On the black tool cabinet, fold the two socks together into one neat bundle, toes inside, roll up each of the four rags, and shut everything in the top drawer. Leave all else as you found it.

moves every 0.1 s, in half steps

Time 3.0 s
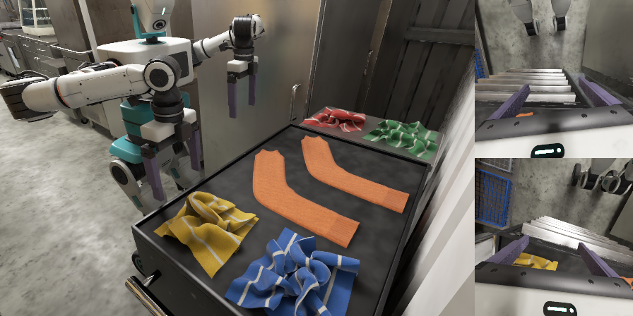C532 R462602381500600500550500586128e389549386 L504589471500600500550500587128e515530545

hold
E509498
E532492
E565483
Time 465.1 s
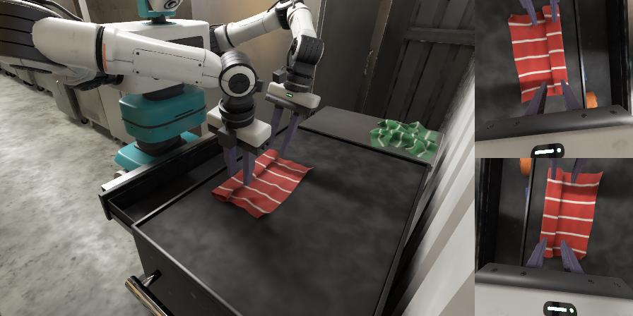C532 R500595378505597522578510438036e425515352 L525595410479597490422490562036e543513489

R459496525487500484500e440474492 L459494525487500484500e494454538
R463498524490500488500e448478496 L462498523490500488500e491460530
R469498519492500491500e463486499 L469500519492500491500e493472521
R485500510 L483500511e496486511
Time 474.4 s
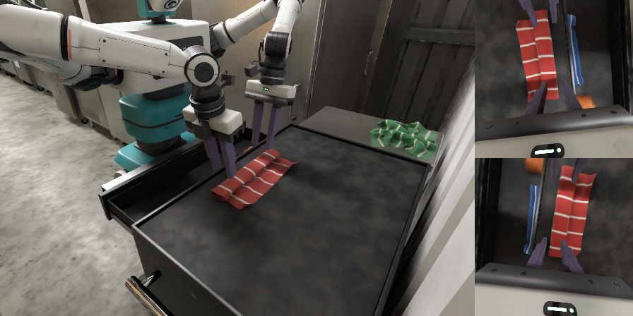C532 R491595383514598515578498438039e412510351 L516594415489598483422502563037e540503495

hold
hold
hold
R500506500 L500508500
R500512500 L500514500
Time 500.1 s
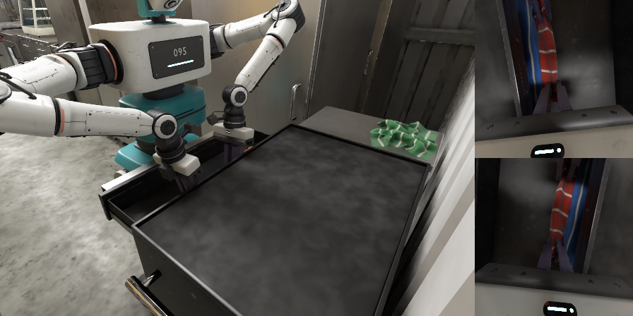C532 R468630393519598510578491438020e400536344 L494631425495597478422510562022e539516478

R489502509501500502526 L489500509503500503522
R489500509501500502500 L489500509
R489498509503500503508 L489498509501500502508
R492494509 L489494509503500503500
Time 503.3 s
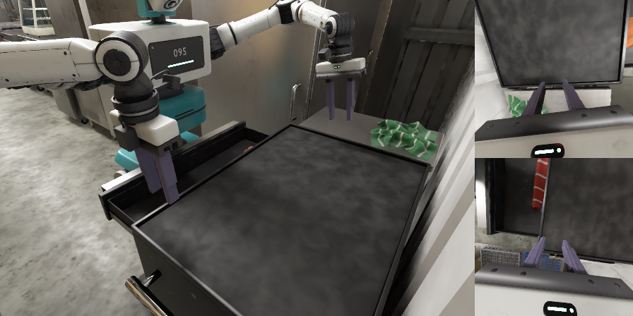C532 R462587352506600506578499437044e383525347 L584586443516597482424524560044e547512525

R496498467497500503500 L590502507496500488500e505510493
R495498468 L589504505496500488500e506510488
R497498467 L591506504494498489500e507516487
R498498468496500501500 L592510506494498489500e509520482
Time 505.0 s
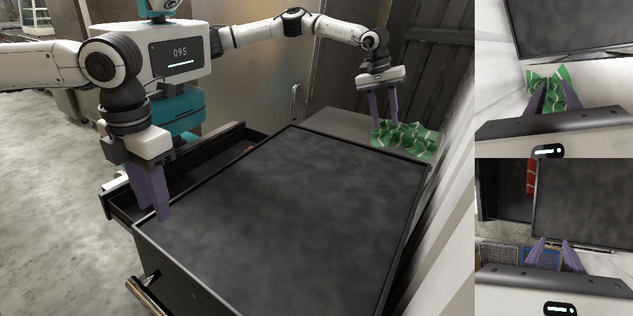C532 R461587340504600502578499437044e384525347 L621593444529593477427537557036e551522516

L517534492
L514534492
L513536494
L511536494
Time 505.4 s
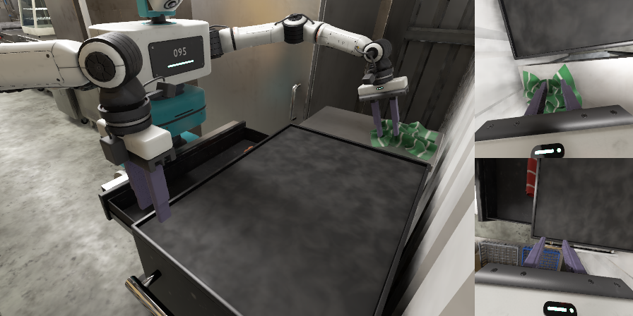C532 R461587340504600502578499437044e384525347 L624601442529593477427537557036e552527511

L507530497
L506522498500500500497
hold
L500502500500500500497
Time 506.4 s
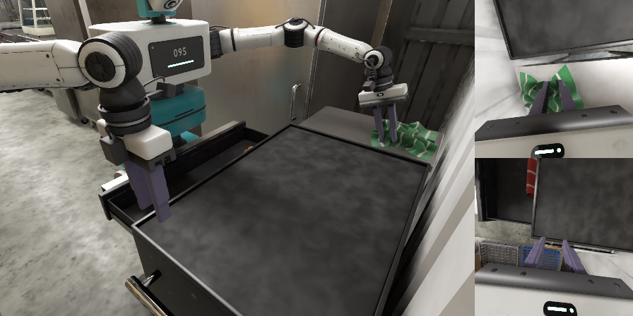C532 R461587340504600502578499437044e384525347 L625605442529593477427537557025e552530509

hold
L502502499500500500493
L502502499
L503504497500500500495
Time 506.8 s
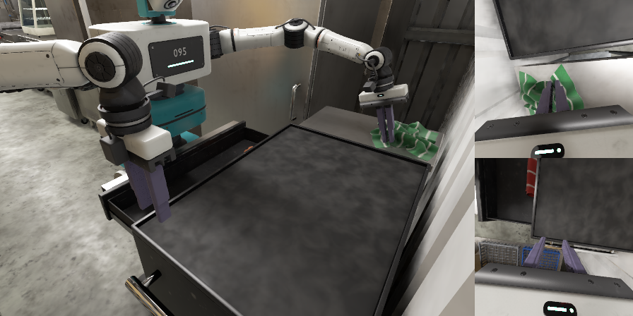C532 R461587340504600502578499437044e384525347 L626605442529593477427537558008e552531508

hold
hold
hold
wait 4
L498484501
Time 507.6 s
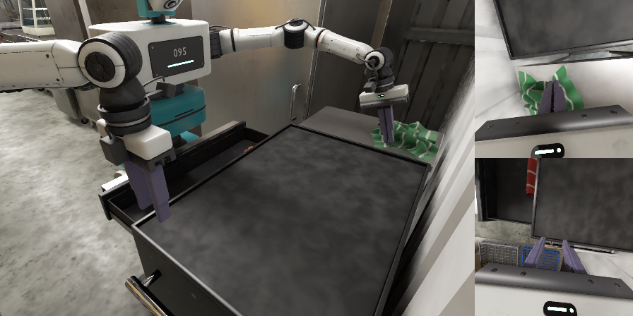C532 R461587340504600502578499437044e384525347 L626605441529593477427537557003e552531508

L494464502
L487454500501500502500
L479456499503500503500
L468470495504500505500
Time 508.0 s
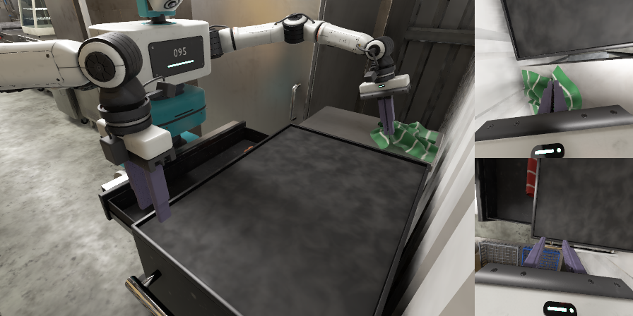C532 R461587340504600502578499437044e384525347 L623597442528593478427536558003e552526510

L457486488504500505500
L445494480504500505500e494474502
L435496473504500505500
L430496467505500506500
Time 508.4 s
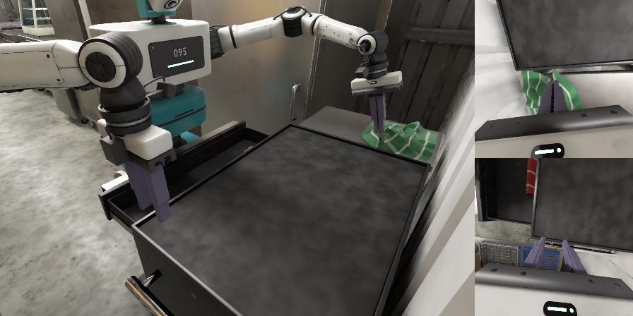C532 R461587340503600502578499437044e384525347 L612594437526595480426532559003e550521511

L428498465505500506500
L431498465504500505500
L437498466504500505500
L440500466502502506500
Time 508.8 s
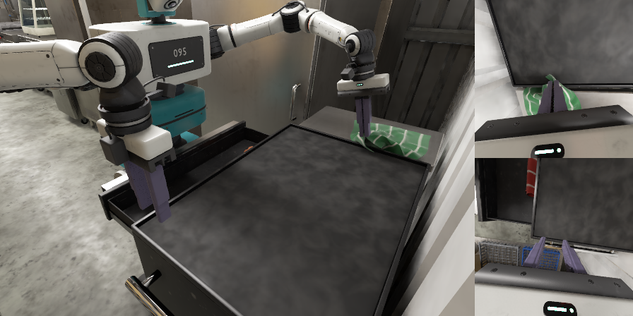C532 R461587340504600502578499437044e384525347 L597594430522596484424528559003e549517507

L441502465502502506500
L444504465504500505500
L444504465504500505500
L444504463e489488468
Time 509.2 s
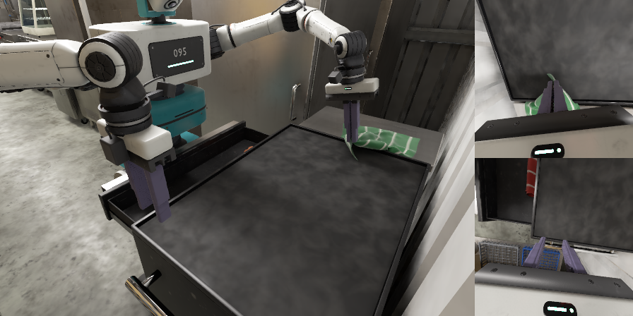C532 R461587340504600502578499437044e384525347 L584595422519597486424524560003e548516502

L446506464501500504500
L444506463502500506500
L446508461504500505500
L447510460503500503500
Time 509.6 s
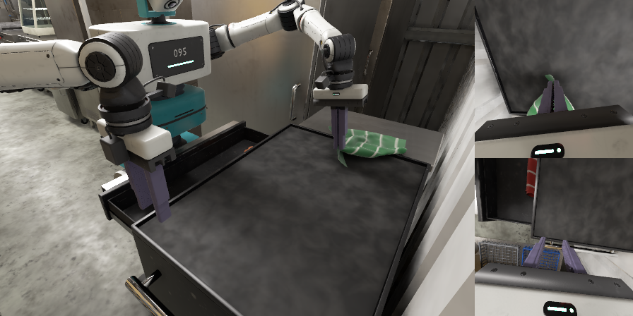C532 R461587340503600502578499437044e384525347 L572596413516598488423520561003e545515494

L447510460503500503500
L457508465503500503500
L469506474
L484504487500500503500
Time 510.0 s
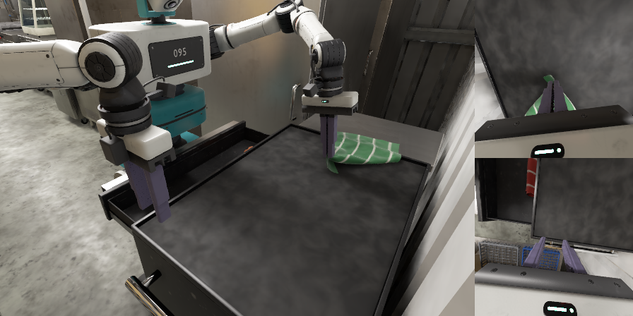C532 R461587340504600502578499437044e384525347 L563598406514598489423518561003e543515486

hold
L500500500
hold
L499500498
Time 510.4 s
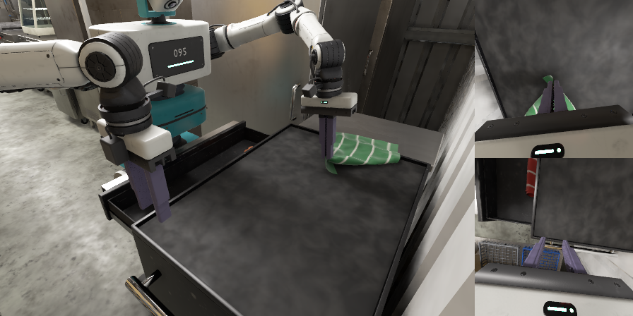C532 R461587340504600502578499437044e384525347 L562598405513598489422517561003e543516486

L489500493
L479500486
L467500481498502501500
L460500476498502504500
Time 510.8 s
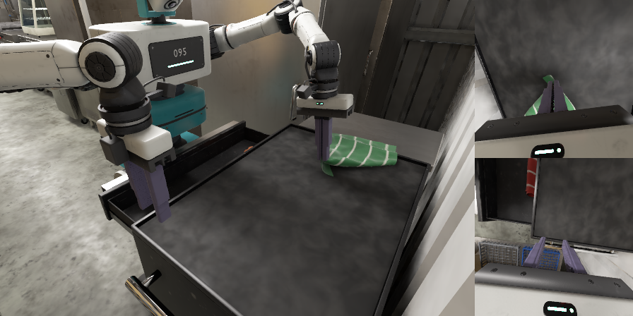C532 R461587340504600502578499437044e384525347 L559598403513599489423517561003e541515483

L456498474498500504500
L455498472498500504500e485492478
L455498472497500503500
L456498474497500503500
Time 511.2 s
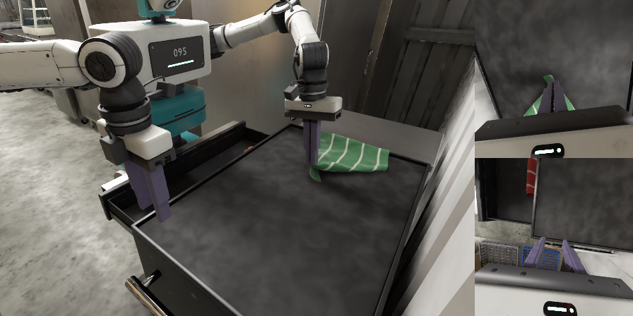C532 R461587340504600502578499437044e384525347 L548598397511599487422516561003e539514479

L456498474498502504500
L459498474498502504500
L457498475498500504500
L456494474495500504500
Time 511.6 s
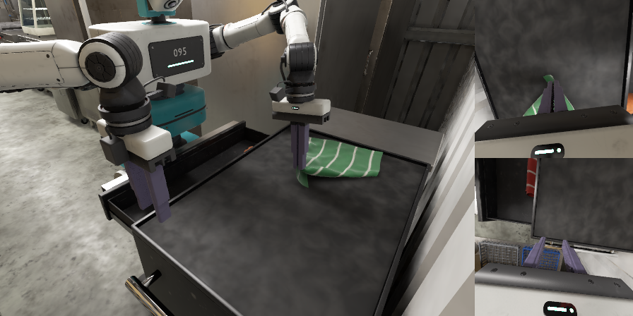C532 R461587340503600502578499437044e384525347 L538597391508599485422515561003e536514474

L456490477495502504500
L455484479497502505500
L454480478497500505500
L457480475497500505500
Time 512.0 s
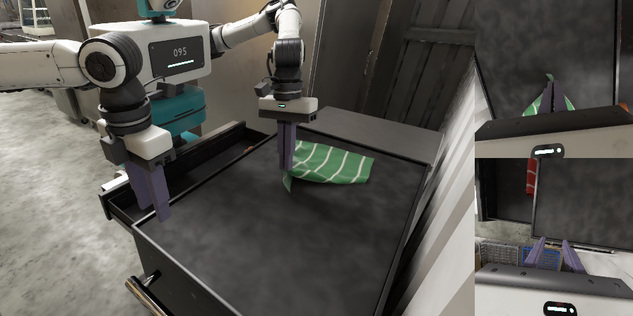C532 R461587340504600502578499437044e384525347 L528594386505598482422515561003e533513471

L460482476497502505500
L460482473497502505500
L467486465495500507500
L473492457495500507500
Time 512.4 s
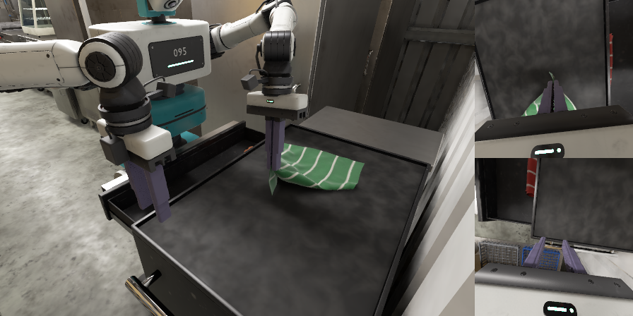C532 R461587340504600502578499437044e384525347 L520590379501598479422513561003e529514467

L489500460497500505500
L504510466498500504500
L516528472499500506500
L524542473
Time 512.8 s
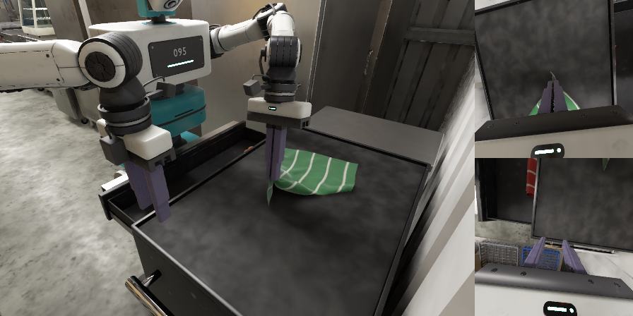C532 R461587340504600502578499437044e384525347 L520593371496598479422510561003e526520461

L527544476501500502500
L527538479
L522530482500500500500
L517524486
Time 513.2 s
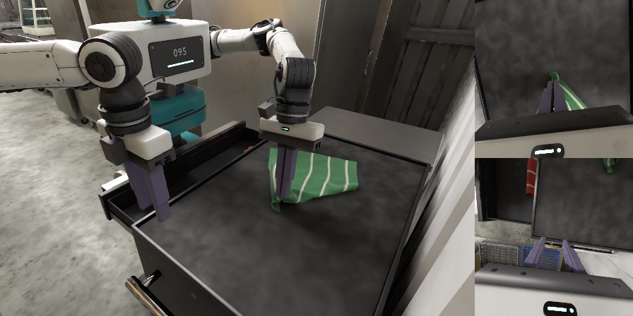C532 R461587340504600502578499437044e384525347 L525601367495598479422509562003e523528455

hold
L502504499
hold
hold
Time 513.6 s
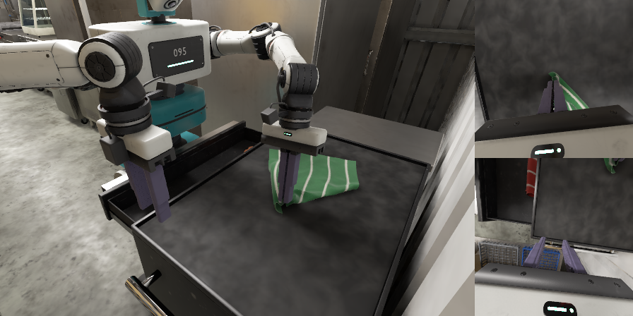C532 R461587340504600502578499437044e384525347 L526603366495598479422509562003e522530454

L500500500503500500510
R500500500500498500500 L500500500503498500512
L497500500
R501500502500498500500 L498498501501498502522
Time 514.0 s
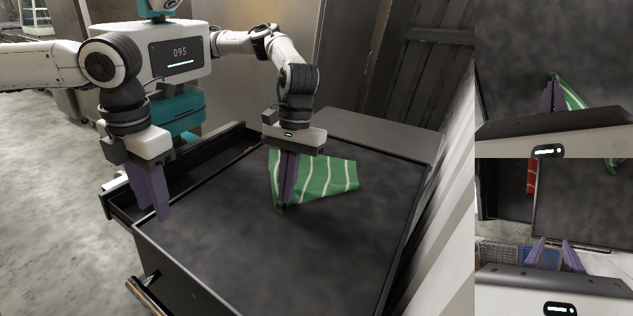C532 R461587340504600502579499438044e384525347 L526603366495598480421508561003e521530454

R503500500500496500500 L497498503503496500500
R503500500 L496498501503496500510
R503500500500496500500 L495494504503496500500
R506500501500494500500 L497486505503494500504
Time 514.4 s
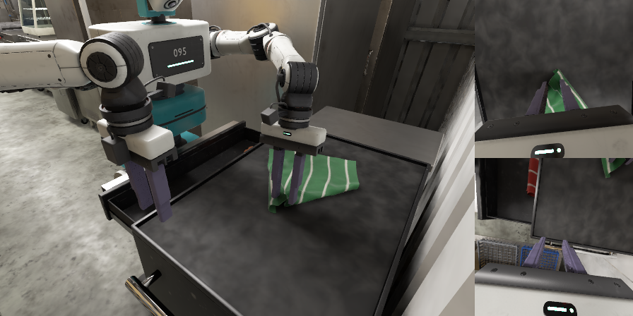C532 R461587340503600502580499440044e384525347 L526602366495598482419507559032e520530453

R508500501500492500500 L499470511504490499500
R511500504500492500500 L500456516504486499503
R515500506500490500500 L502458522504486499500
R521500507500488500500 L502470532506486501500
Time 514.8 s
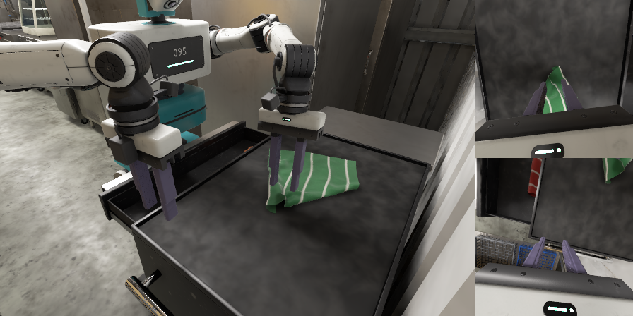C532 R463587341503600503583499445044e387524346 L525595369497599484415506552039e521524455

R534502511500486500500 L504482553507484499500e530456540
R551504518498484501500 L506490575507482499504
R564504525498482501500e561478500 L510492592506482501500
R571506530500482500500 L510494602506482501500
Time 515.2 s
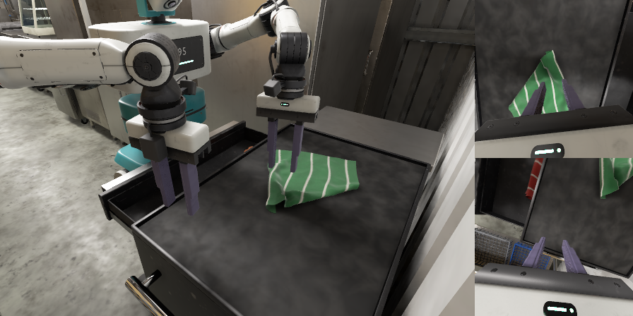C532 R474588345502600503590499456044e398521346 L527591385500599489408505540043e530514467

R572506529499484498500 L507496602507484499500
R572508529497484500500 L508498596507484499500
R576508531497482500500 L507502592508484501500
R580510533499482498500 L506508590507484502503
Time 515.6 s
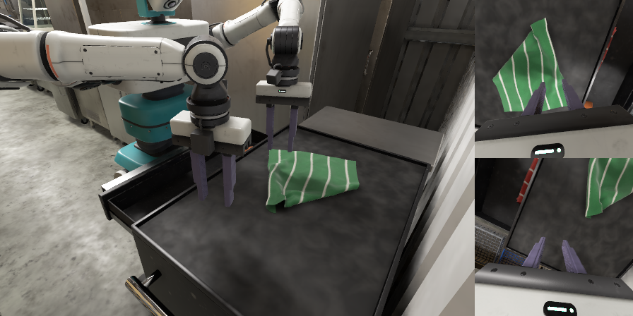C532 R490589352501600502595499469044e415520348 L528591407502600493404504528043e537506484

R580514533499482498500 L505514586507484502500e516482559
R582516535497482500500 L503516577507484502500
R582518535497482500500 L500518564507484502500
R578520533497484500500 L497522551506486501500
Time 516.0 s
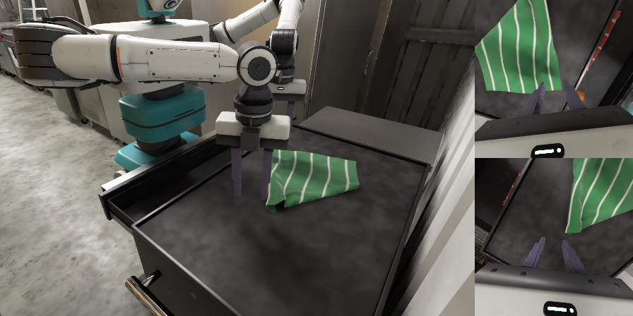C532 R508593359500600501598500482044e433521353 L529594424501600497401502516046e541504496

R561522528497486500500 L496520534506492501500
R542520520497490500500 L495518519506496501500
R523510510 L496512508503498500500
hold
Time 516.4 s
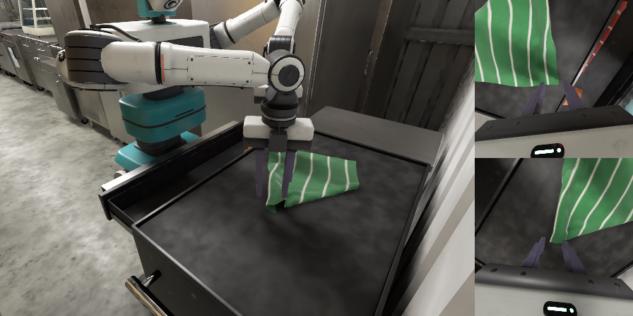C532 R518597364500600499599500490044e444524359 L528598429501600500401501511046e542504498

hold
hold
hold
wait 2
R500500497
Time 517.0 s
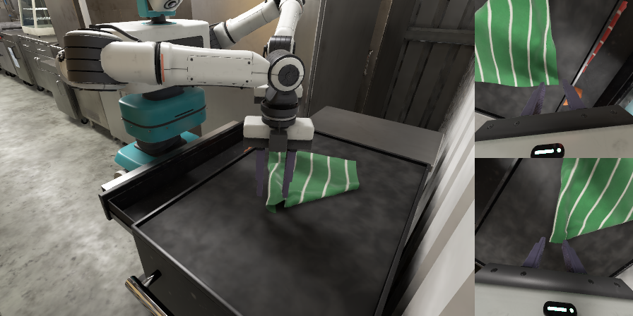C532 R518596364500600499599500489044e443524358 L528598429501600500401501511046e542504498

hold
hold
hold
R498506501500500500497e498494501 L500506500
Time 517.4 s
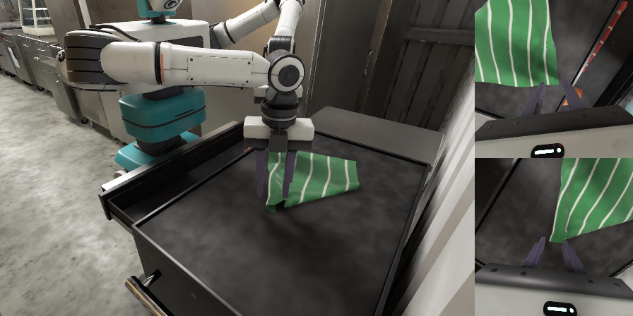C532 R518597364500600499599500489044e443524358 L528598429501600500401501511046e542504498

R496512501500502500490 L503512500500502500500
R494518499500506497500 L503518500500504500500
R493522498500508497485 L503520500500506500500
R493524498500508497500 L501520502500506500500
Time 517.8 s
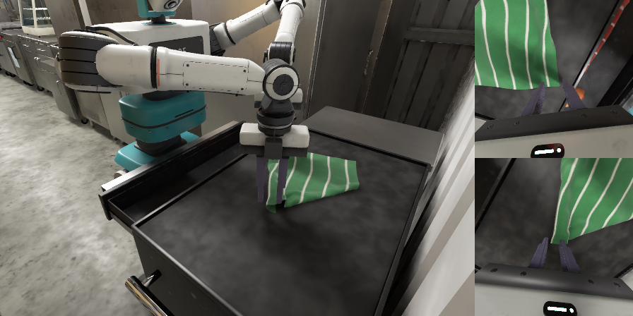C532 R517600364501600499599498486029e442524357 L528602429501600500401501514046e542506497

R497524500499506498500 L501520502500504500500
R499524498 L501520502
R500524500 L500518500
R500520500 L499514498
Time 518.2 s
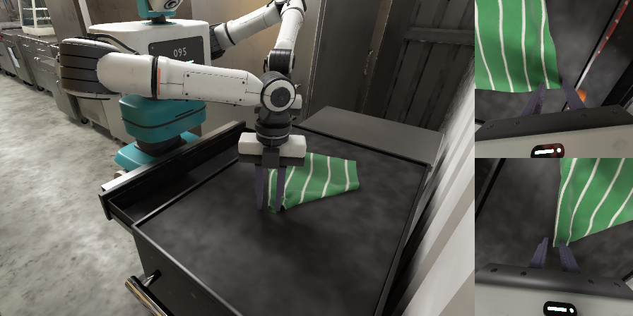C532 R517606363502600499599498483029e442526357 L528606429501600500401501516046e543508496

R500514500 L500508500
R500508500 L500504500
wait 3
L500504500
R500506500
R500504500 L500506500
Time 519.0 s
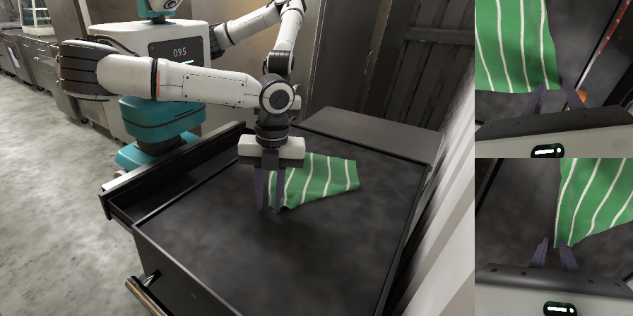C532 R517606363503600498599497483029e441527356 L528607429502600500401502516046e543508496

R500504500501500502496 L503506500501500502494
R502504499 L504506499
R504504499500500500491 L507506499500500500487
R506504498 L510506500
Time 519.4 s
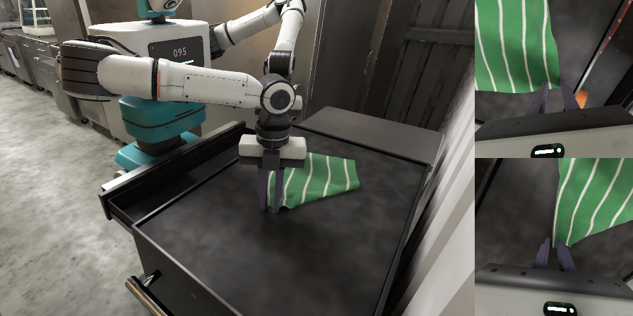C532 R518606363503600499598497483020e442527357 L529607429502600500401502516032e543508496

R504504499500500500496 L508506501501500502493
R504504499 L510506500
R504504499501500502496 L510506500501500502493
R506506498 L510506500
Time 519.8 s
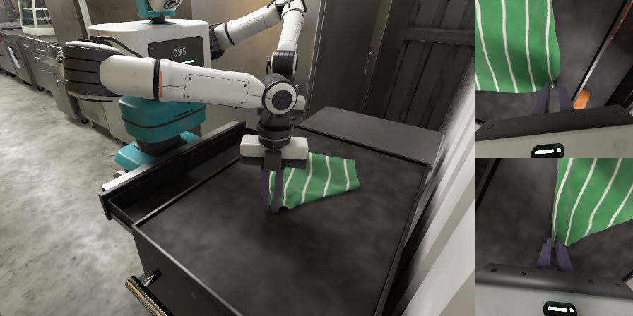C532 R518606363503600499598497483012e442528357 L531607428501600500401501516018e544509496

R506506498498500501497 L510506500500500500493
R504504499 L510506500
R504504499500500500495 L510506500501500502494
R506504498500500500495 L510508500501500502494
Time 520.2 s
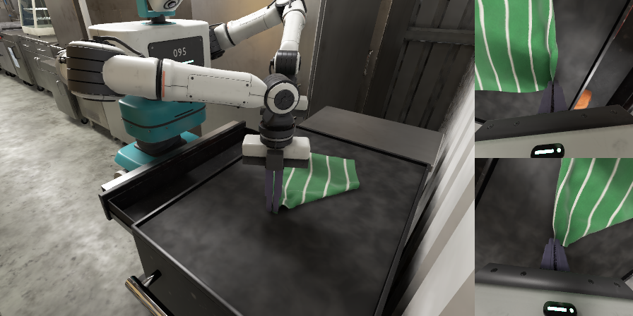C532 R519606363503600499598497483003e443528357 L533607428501600500401501516003e544510496

R506504498 L509508498
hold
L503506500
R502506499
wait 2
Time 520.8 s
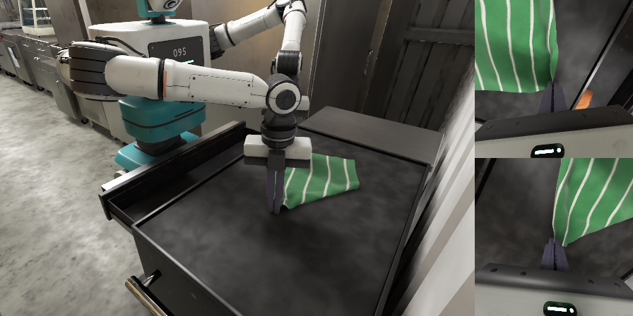C532 R520606363503600499598497483003e444528358 L533607428501600500401501516003e544510496

R499490498505502496500 L503490500495504497500
R500472497508504491500 L504470499491508492500
R498452494507508487500 L507448492487512487500
R497438490503514482500 L513436487486516483500
